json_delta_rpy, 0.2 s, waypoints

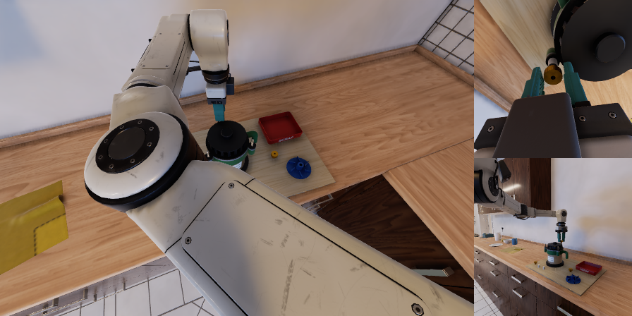R 922 128 198, 0 0 -100, -97 25 0, 32. Base. Head -14 59. Camera 508 178 601, 50 -13 -86, -25 -97 0

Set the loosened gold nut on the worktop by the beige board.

{"arm": {"position": {"x": 0.4, "y": -0.1, "z": 0.0}, "rotation": {"roll": 0.0, "pitch": 0.0, "yaw": -12.1}}, "base": {"forward": 0.0, "left": 0.1, "turn_left": 0.0}, "head": {"pan": 0.1, "tilt": 0.0}}
